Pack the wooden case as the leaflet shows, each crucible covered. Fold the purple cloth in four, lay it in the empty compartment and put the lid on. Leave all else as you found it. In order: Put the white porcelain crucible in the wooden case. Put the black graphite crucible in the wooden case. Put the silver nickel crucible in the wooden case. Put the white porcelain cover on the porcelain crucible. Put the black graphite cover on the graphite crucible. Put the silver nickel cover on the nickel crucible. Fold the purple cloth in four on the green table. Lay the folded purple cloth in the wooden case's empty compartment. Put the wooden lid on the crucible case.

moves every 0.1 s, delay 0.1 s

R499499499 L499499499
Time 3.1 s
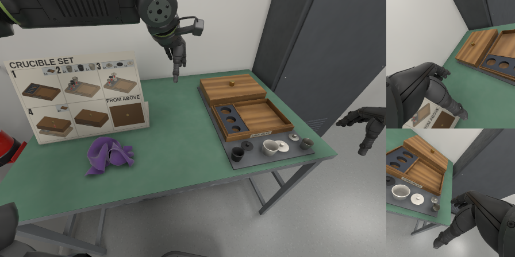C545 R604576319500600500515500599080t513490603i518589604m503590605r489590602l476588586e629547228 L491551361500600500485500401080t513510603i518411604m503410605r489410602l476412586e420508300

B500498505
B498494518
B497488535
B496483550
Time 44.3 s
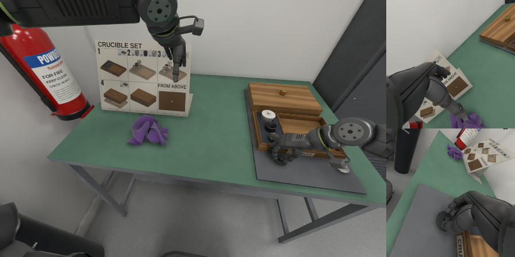C545 R575612326500600500416500555018t513524605i520554606m505557605r491534555l482533550e626548251 L491551361500600500485500401080t513510603i518411604m503410605r489410602l476412586e420508300

Rt500500499i500493500m500494500
Ri500493499m500494499
Rt500499500i500492499m500494500
Rm500494500
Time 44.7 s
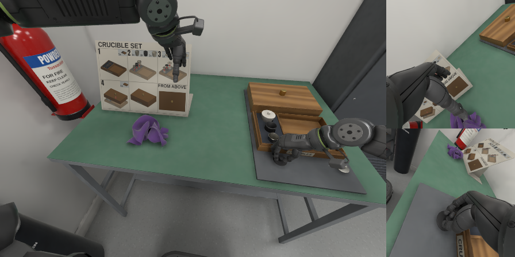C545 R575612326500600500416500555011t513525604i520547606m505550606r491534555l482533550e626549251 L491551361500600500485500401080t513510603i518411604m503410605r489410602l476412586e421508300

Rm500495500
Rt500502499m500499499
Rt501507498i499497498m500499498
Rt501512497i498495498m500497498r500500497l500500498
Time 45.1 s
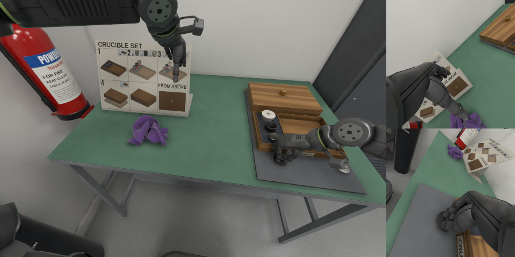C545 R575612326500600500416500555007t512524604i520542606m505545605r491534555l482533550e626549251 L491551361500600500485500401080t513510603i518411604m503410605r489410602l476412586e421508300

R499498499t501513497i498494498m500495498l501500498
R499490499
R499479499t501509498r500500498l501501498
R499464499t501507498i499496498r500500498
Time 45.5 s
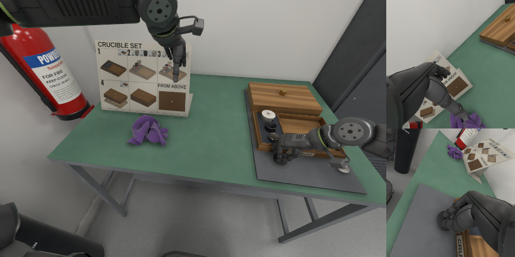C545 R575610326500600500416500555004t513527604i520541605m506546605r491534552l482533548e626548251 L491551361500600500485500401080t513510603i518411604m503410605r489410602l476412586e420508300

R499454501r500500498l500500498
R499455511500501500500r500500498l500500498
R499464524500502500500t501510497i499498499r500500498e492486520
R499479540500503500500i499500500m499497498r500501498l500500498e487486532
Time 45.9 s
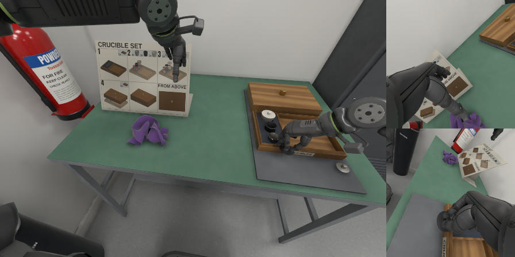C545 R575596328500600500417500555004t512525604i519539604m506545605r492534550l482534545e626545250 L491551361500600500485500401080t513510603i518411604m503410605r489410602l476412586e420508300

R499490551500504500500r500501498l500501498e481488543
R499497558500504500500i500499499m499496498e476493549
R499499559501504500500t502511497i500497499m500495498r500501499
R499501553501504500500t502512497i499496499m500494498r500501499
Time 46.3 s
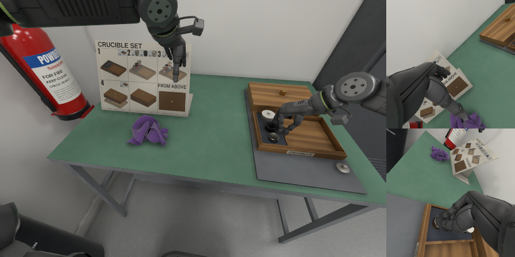C545 R575593345500600499419500559004t512526604i519540605m505545605r492535548l482535543e621541262 L491551361500600500485500401080t513510603i518411604m503410605r489410602l476412586e421508300

R499505543
R500511527501503499500t501511497m499494497
R500515514i499495498m499493496
R500512505
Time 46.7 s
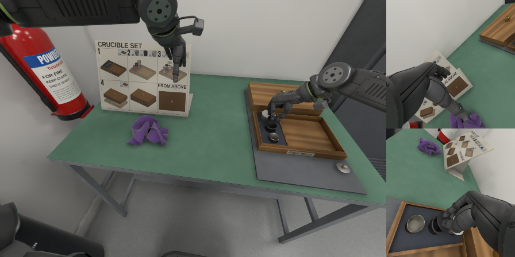C545 R575595359500600499421500562004t513527604i520541605m505546605r492536547l482535543e613543275 L491551361500600500485500401080t513510603i518411604m503410605r489410602l476412586e421507299

Rt500507498i499497499m500495498
hold
R499500499i499498499
Rm500495497
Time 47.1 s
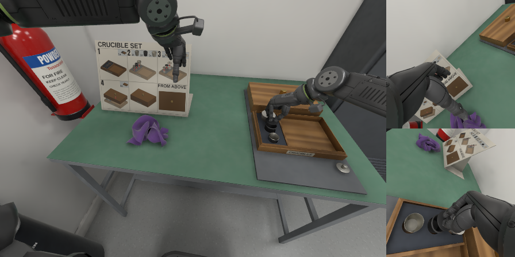C545 R575597360500600500422500562004t513527604i520541605m505546606r492536547l482535543e612544276 L490551361500600500485500401080t513510603i518411604m503410605r489410602l476412586e420507299

R500501498
R500504497
R500508495i500501500
R500511495
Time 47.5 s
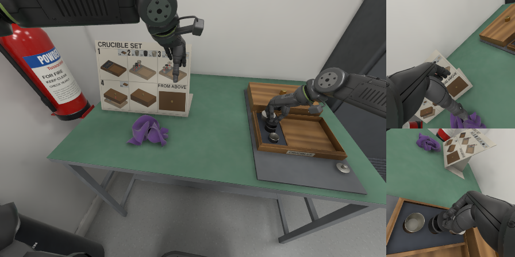C545 R575598360500600500422500562003t512526604i519539604m505545605r492536547l482535543e613544276 L491551361500600500485500401080t513510603i518411604m503410605r489410602l476412586e420508299

R500511496t500506498m500497498
Rt500502499m500499499
R499502499t500499500m500501500
Rt500499500m500501500
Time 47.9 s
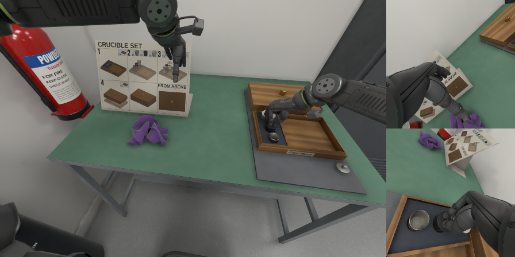C545 R575602359500600500422500562005t512525604i519539604m505546605r492536547l482535543e613546275 L490551361500600500485500401080t513510603i518411604m503410605r489410602l476412586e420508299

Rt501499500i500503501m500502500
Rt501498500i501505501m500503500
Rt501495500i502510501m500507500r500499501l500500501
Rt501492500i501520500m500508500r500499504l501498502
Ri501515499r500499503l500499504
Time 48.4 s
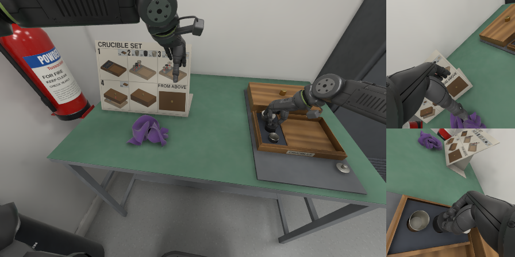C545 R575602359500600500422500562011t512522604i519542605m505550605r492535547l482535543e613546276 L491551361500600500485500401080t513510603i518411604m503410605r489410602l476412586e421508299

Rt500497500i501516498r500499506l500499503
Rt500501500i500504500r500499504
Rt500503500i499500501r500500504l500500501
Rt500505500r500500502l500500501
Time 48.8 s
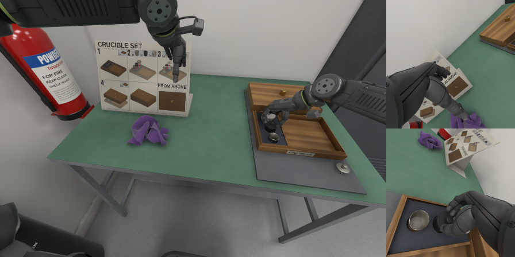C545 R575602359500600500422500562028t512517604i521560604m505556605r492534553l482533547e613546276 L491551361500600500485500401080t513510603i518411604m503410605r489410602l476412586e420507299

Rt500503500i500501500l501500503
Ri500501500
Rt500506499i500498500m500498500r500500499l501500501
Rt501510498i500495500m500496499r500500497l500500498
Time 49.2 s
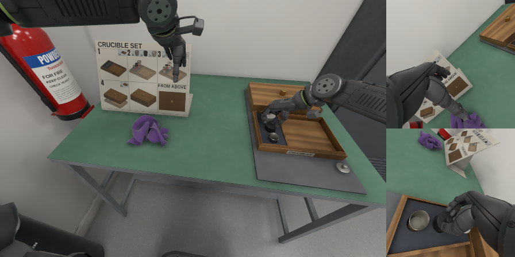C545 R575602359500600500422500562025t513520604i520559605m505556605r492534555l482533549e613546276 L491551361500600500485500401080t513510603i518411604m503410605r489410602l476412586e420508299

Rt501511497i500494499m500495498l500500498
R499498499t500497501i500500501m500503501r500500501l500500501e498497502
R499489499i500502501e498492501
R501480498t499491502i500505501m500507502
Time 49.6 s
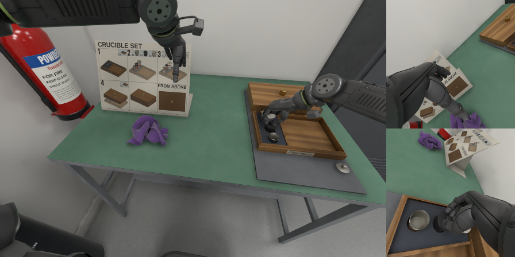C545 R575602359500600500422500562017t513525604i520555605m505554605r492534554l482533549e613546276 L490551361500600500485500401080t513510603i518411604m503410605r489410602l476412586e420508300

R509475492500499500500t500493501i500505500m500505500
R519477483t500496500
R531486473500498500500
R541496465500498500500
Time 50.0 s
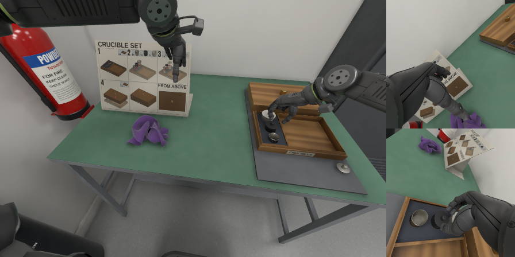C545 R579594356500600500421500562030t513518605i520560606m505560605r492534555l482533550e615543273 L491551361500600500485500401080t513510603i518411604m503410605r489410602l476412586e421507299

R547502461500497500500
R549505459e521508459
R549506458499497500500e517506461
R548506458499497500500
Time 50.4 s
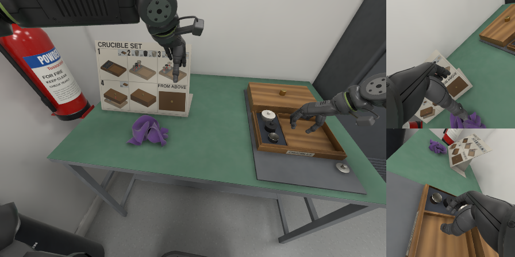C545 R595595343500600501420500559030t513518605i520561606m505560605r492534555l482533550e623545259 L490552361500600500485500401080t513510603i518411604m503410605r489410602l476412586e420508299

R549506458499497500500
R548505459
R547506460500498500500
R543508463500498500500
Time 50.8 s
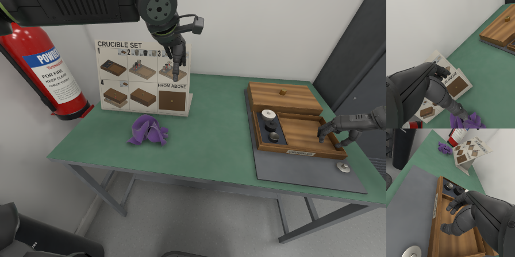C545 R612596329500600500418499557030t513518605i520561606m505560605r492534555l482533550e628548246 L490551361500600500485500401080t513510603i518411604m503410605r489410602l476412586e420507300

R533512471
R522516480499498499500
R512520489
R505520495
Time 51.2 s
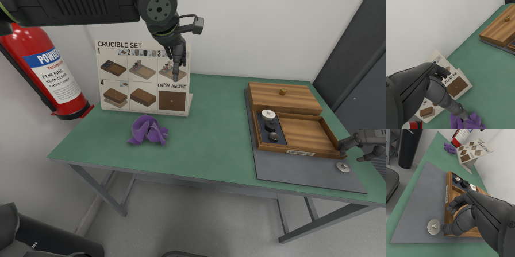C545 R623600320499600501417499555030t513518605i520561606m505560605r492534555l482533550e629551237 L490551361500600500485500401080t513510603i518411604m503410605r489410602l476412586e420507300

R501515498
hold
hold
R499499499
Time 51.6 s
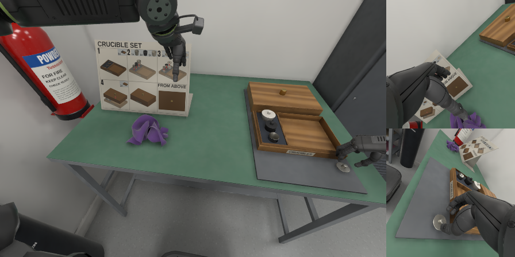C545 R624606319500600500416500555030t513518605i520561606m505560605r492534555l482533550e629552237 L490551361500600500485500401080t513510603i518411604m503410605r489410602l476412586e420507300

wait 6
R498505500
R497512500t500504500i500496500m500498500
R498515500t500506500i500494500m500495500e499500505
R498514499i500494500e499499504
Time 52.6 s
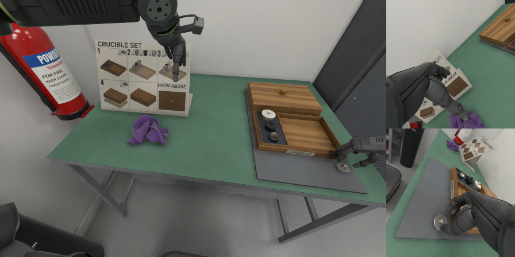C545 R624608319500600500416500555029t513518605i520560606m505560605r492534555l482533550e629552238 L490551361500600500485500401080t513510603i518411604m503410605r489410602l476412586e420507300

R499509499t500505500i500494500m500495500
Rt500504500i500494500m500495500
Rt500504500i500494500m500495500
Rt500505500i500498499m500495500
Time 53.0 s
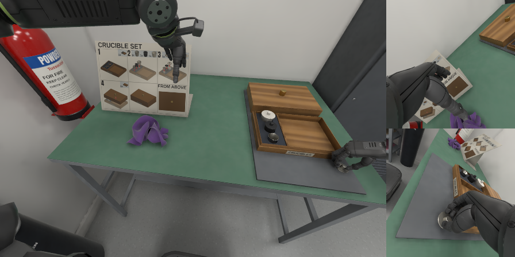C545 R624612319500600500416500555016t513524605i520553606m505554605r492534555l482533550e629553238 L490552361500600500485500401080t513510603i518411604m503410605r489410602l476412586e420508300

Rt500500499m500495500
Rt500500499m500495500
Rm500495500
Ri500501500m500495500
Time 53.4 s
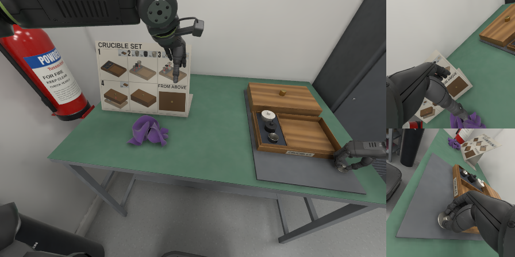C545 R624612319500600500416500555011t513525604i520550605m505547605r492534555l482533550e629553238 L491552361500600500485500401080t513510603i518411604m503410605r489410602l476412586e420508300

Rt500501500m500500499
Rt500507499i499498500m500499499r500500499
Rt501512497i499495499m500498498r500500497l500500498
R499498499t501512497m500496498
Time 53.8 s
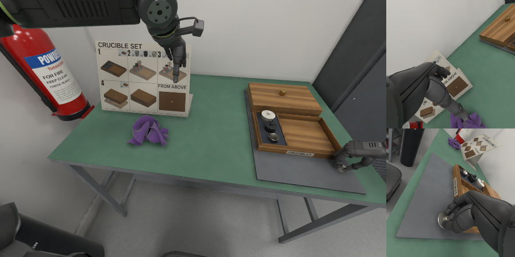C545 R624612319500600500416500555009t513526604i519550605m505545605r492534555l482533550e629553238 L491552361500600500485500401080t513510603i518411604m503410605r489410602l476412586e420508300

R498489500t500507498
R498477500t500505499m499495498r500500498l501500498
R498461500r500500498
R497453500i500497499r500500498l500500498
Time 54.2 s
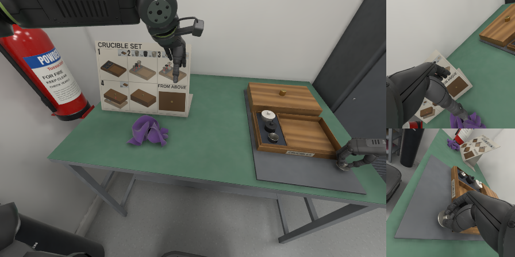C545 R624608319500600500416500555006t513528604i519548605m505545605r492534552l483533547e629552238 L490552361500600500485500401080t513510603i518411604m503410605r489410602l476412586e420508300

R487455505500501500500t500506498r500500498l500500498
R475466512t500508498i499496499r500500498
R460480520500502500500t500509498i499495499m500497499r500501498l500501498
R450490526500503500500t500510497i499494498m500496499e496492522
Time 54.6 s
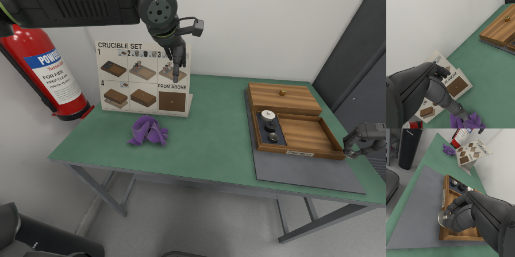C545 R619594322500600500417500556005t513529604i520548605m504543604r492534549l482533545e629550238 L490552361500600500485500401080t513510603i518411604m503410605r489410602l476412586e420508300

R444497529e494490527
R443499529500503501500t499510497i499493498m500495498r499501499l500501499e493491530
R443499530e490490534
R442499529501503500500
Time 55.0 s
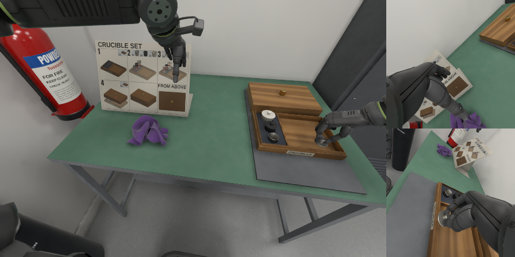C545 R600593332500600499419501558003t513529604i520548605m504542604r492535548l482535543e627547246 L490552361500600500485500401080t513510603i518411604m503410605r489410602l476412586e420508300

R442499529501503500500t500510497i498492497m500497499r500501499
R444499529501503500500
R452503524
R462507519501502501500
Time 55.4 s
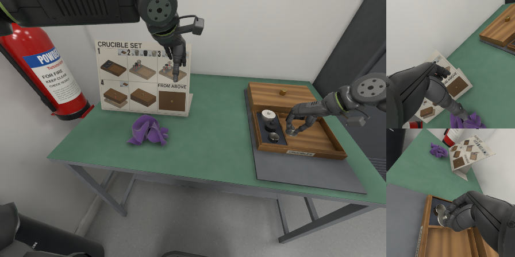C545 R581592342501600499421501561002t513529604i520548605m504541604r492536547l482535543e623543258 L491551361500600500485500401080t513510603i518411604m503410605r489410602l476412586e421507299

R476513511e491500518
R488517505
R496513501
Rt500507498m501499500
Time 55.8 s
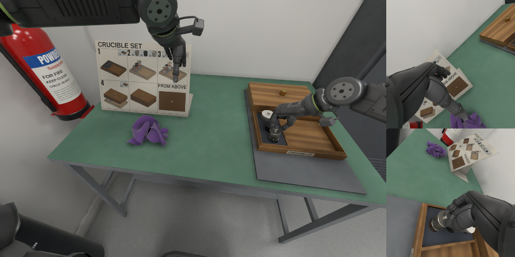C545 R573597346500600500421500562002t513529604i520548605m504541604r492536547l482535543e620543265 L491551361500600500485500401080t513510603i518411604m503410605r489410602l476412586e421508299

R500502499
hold
hold
R499499499
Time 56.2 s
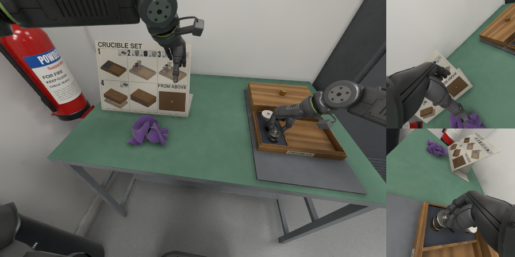C545 R574599347500600500422500562003t513529604i520548605m505541605r492536547l482535543e620544265 L491552361500600500485500401080t513510603i518411604m503410605r489410602l476412586e420508300

hold
R500501499
R502506497
R502509497
R501510497
R500508498t500504499i499496499m499500500
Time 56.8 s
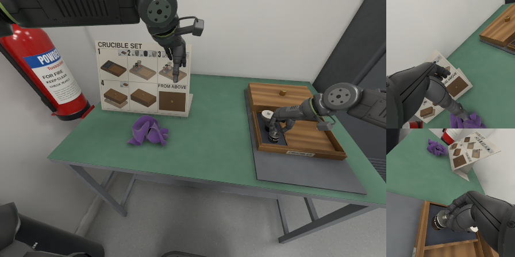C545 R574601346500600500422500562003t513529604i520548605m505541605r492536547l482535543e620545265 L491552361500600500485500401080t513510603i518411604m503410605r489410602l476412586e420508299

Rt500501500i500499500m500499500
Rt500499500i500501500m500501500
Rt500498500i500502500m501502500
Rt500498500i500502500m500503500
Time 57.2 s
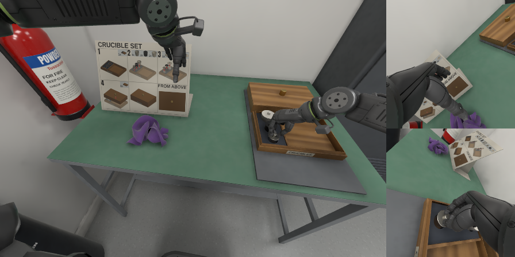C545 R574603346500600500422500562005t513528605i520549606m505541605r492536547l482535543e620546265 L491552361500600500485500401080t513510603i518411604m503410605r489410602l476412586e420508300

Rt500497500i500503500m500504500
Rt500493500i500508499m500515500r500500502l500499501
Rm500515500r500499503l500498505
Rt500496500i500504500m500510501r500498506l500499504
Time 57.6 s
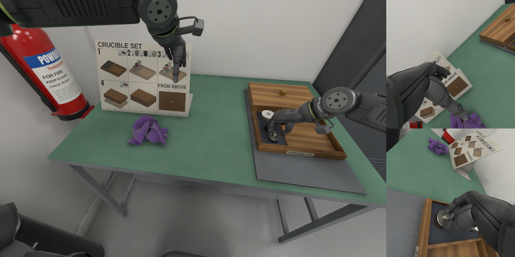C545 R574603346500600500422500562010t513525605i520552606m505545605r492536547l482535543e620546265 L491552361500600500485500401080t513510603i518411604m503410605r489410602l476412586e420508300

Rt500501500m500503501
Rt500501500r500500503l500500501
Ri500499500m500499500r500500502l500500501
Rr500500502l500500501
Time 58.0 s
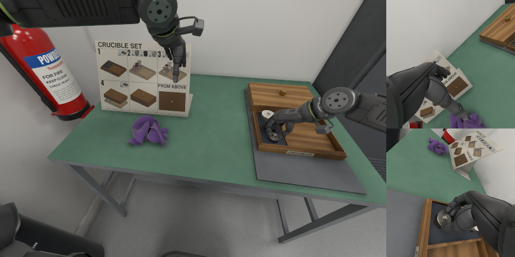C545 R574603346500600500422500562023t513522605i520557605m505557606r492534554l481533548e620546265 L491552361500600500485500401080t513510603i518411604m503410605r489410602l476412586e420508300

Rl501500501
Rr500500501l501499502
Rr500500501l500500501
Rl500500501
Li501500500r500507501l500501501
Lm501500500r500532497l501517506
Li502500500m502500500r501553476l505544499
Lr502546460l506552476
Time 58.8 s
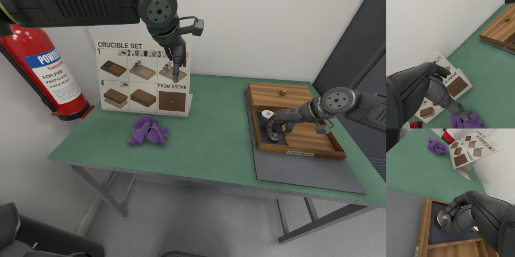C545 R574603346500600500422500562022t513522605i520557605m505557606r492534556l482533550e620546265 L491552361500600500485500401080t513510603i518411604m504410605r489422603l477417588e420508300

Lr501522459l504534460
Ll501511469
Ll500499486
Ll500500496
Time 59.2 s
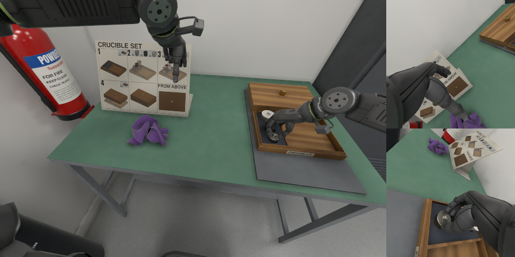C545 R574603346500600500422500562022t513522605i520557605m505557606r492534556l482533550e620546265 L491552361500600500485500401080t513511603i520411604m505410605r491467558l482468555e420508300

R499494499 L497502499500502500500t500495501i500508501m500506500r500500499l501500497
R499483499 L494506498500505500500t500489501i500514501m500511500
R497473500t500499500i500501500m500501500 L489512498500509500500t500488501i500513500m500512500
R492467500500499499500 L484518497500512500500t500488500i500511500m500512500
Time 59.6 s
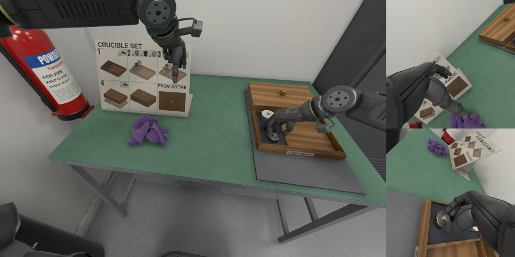C545 R574601346500600500421499562022t513522605i520557605m505557606r492534556l482533550e620545265 L490552361500600500483500402075t513505604i520419606m505416605r491466556l482467551e419508300

R480471501500498499500e492485510 L480522497500515500500t500488500i500512500m500512500
R463481503500497500500e487486518 L478525497500517500500t500488500i500512500m500512500
R449491505500496500500e482488525 L477526497500518499500t500488500i500512500m500512500
R440497506500495500500e477490531 L477528497500519499500t500489500i500505500m500511500
